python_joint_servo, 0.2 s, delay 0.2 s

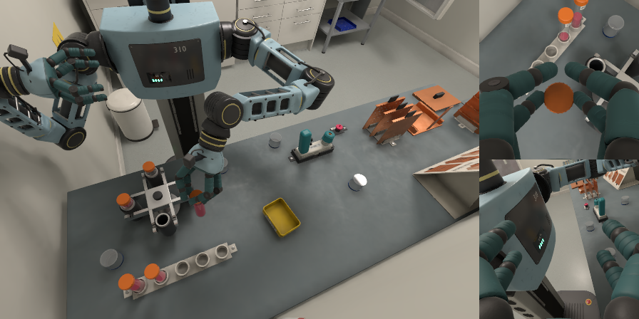R joints 13 30 35 140 -38 99 -92, 225 -174 1187, -19 97 -16, 95 13 -29, 85, tips 19 -51 131, 19 51 131, -19 51 131, -19 -51 131. L joints 80 38 -73 114 -115 68 -57, 516 5 1029, 48 -45 -75, -68 -73 0, 6, tips 19 13 128, 19 -9 127, -19 -23 131, -19 23 131. Torso joints 671. Base. Camera 770 40 1541, -54 16 -82, 23 97 4
right.servo_j([0.235, 0.517, 0.606, 2.441, -0.671, 1.722, -1.610])
right.gripper.move(0.085)
right.move_thumb(0.019, -0.051, 0.131)
right.move_index(0.019, 0.051, 0.131)
right.move_middle(-0.019, 0.051, 0.131)
right.move_ring(-0.019, -0.051, 0.131)
left.servo_j([1.397, 0.660, -1.267, 1.988, -2.005, 1.189, -0.988])
left.gripper.move(0.006)
left.move_thumb(0.019, 0.013, 0.128)
left.move_index(0.019, -0.009, 0.127)
left.move_middle(-0.019, -0.023, 0.131)
left.move_ring(-0.019, 0.023, 0.131)
torso.move(0.671)
base.move(0.000, 0.000, 0.000)

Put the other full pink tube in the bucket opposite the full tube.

right.servo_j([0.236, 0.517, 0.605, 2.441, -0.673, 1.721, -1.611])
right.move_index(0.019, 0.050, 0.131)
right.move_middle(-0.019, 0.050, 0.131)
right.move_ring(-0.019, -0.050, 0.131)
left.servo_j([1.424, 0.628, -1.249, 2.242, -1.998, 1.286, -0.829])
left.move_index(0.019, -0.009, 0.126)
left.move_middle(-0.019, -0.008, 0.126)
left.move_ring(-0.019, 0.008, 0.126)
